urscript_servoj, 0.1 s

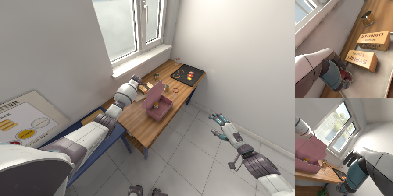R joints -27 49 9 123 -12 5 52, 488 -346 219, 70 26 -67, 60 31 74, 74, tips 21 11 153, 30 105 155, 6 105 154. L joints 47 12 -20 60 -6 -66 31, 867 289 51, -6 16 -98, -95 -33 0, 37, tips 21 -28 153, 30 -86 155, 6 -86 155. Torso joints 555. Base. Head 11 48. Camera 124 14 803, 65 12 -75, 18 -98 0
servoj([-0.4797, 0.8508, 0.1625, 2.1491, -0.2133, 0.0864, 0.9103]) # right
rq_move(97) # right
set_thumb([0.021, 0.011, 0.153]) # right
set_index([0.030, 0.105, 0.155]) # right
set_middle([0.006, 0.105, 0.154]) # right
servoj([0.8215, 0.2155, -0.3452, 1.0524, -0.1010, -1.1490, 0.5472]) # left
rq_move(175) # left
set_thumb([0.021, -0.028, 0.153]) # left
set_index([0.030, -0.086, 0.155]) # left
set_middle([0.006, -0.086, 0.155]) # left
set_torso([0.555])
set_base([0.000, 0.000, 0.0000])
set_head([0.1844, 0.8441])

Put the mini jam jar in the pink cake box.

rq_move(96) # right
set_middle([0.006, 0.105, 0.155]) # right
rq_move(192) # left
set_thumb([0.021, -0.032, 0.153]) # left
set_index([0.030, -0.080, 0.155]) # left
set_middle([0.006, -0.081, 0.155]) # left
